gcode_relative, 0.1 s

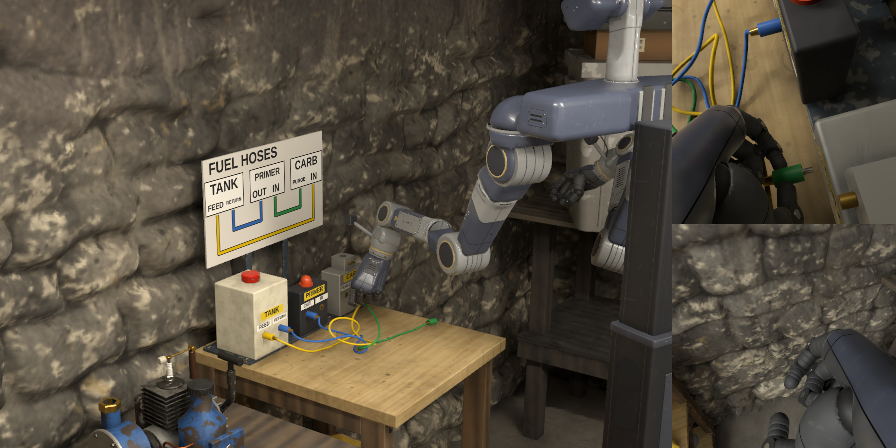R 466 -271 261, 16 59 -79, 97 -26 -1, 13, tips 18 27 106, 18 67 108, 6 44 74, -10 40 66, -21 39 59. L 611 243 50, 46 -13 -88, 50 -78 37, 2, tips 18 -34 106, 19 -58 107, 6 -45 63, -10 -42 56, -22 -42 51. Base. Camera -1306 1458 907, 82 -49 -28, -52 -86 0

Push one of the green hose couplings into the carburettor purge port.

T1 G91 G1 X0.0 Y0.0 Z0.0 A0.0 B0.0 C0.0 S13.1
T2 G91 G1 X2.0 Y0.8 Z-0.1 A0.0 B0.0 C0.0 S0.0
